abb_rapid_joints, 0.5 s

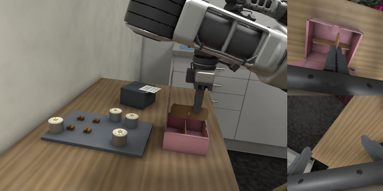R joints 115 34 -90 105 -67 98 -108, 389 -108 242, 0 0 -100, 0 100 0, 110. L joints 119 57 -114 141 -79 79 -61, 280 189 118, 0 0 -100, -64 77 0, 2. Torso joints 365. Base. Camera -68 733 374, 69 -64 -35, -66 -75 7
T_ROB_R: MoveAbsJ [114.5,34.3,-90.4,104.9,-66.8,97.5,-107.9], vmax, fine, tool0;
T_ROB_R: g_MoveTo 110.0;
T_ROB_L: MoveAbsJ [119.0,57.4,-113.7,140.9,-79.3,79.3,-60.8], vmax, fine, tool0;
T_ROB_L: g_MoveTo 1.7;
Set_torso [365.3];
Set_base [0.0,0.0,0.0];

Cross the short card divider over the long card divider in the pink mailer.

T_ROB_L: MoveAbsJ [115.5,57.2,-115.7,140.8,-84.3,77.2,-60.7], vmax, fine, tool0;
T_ROB_L: g_MoveTo 4.1;
Set_base [0.1,0.0,0.0];
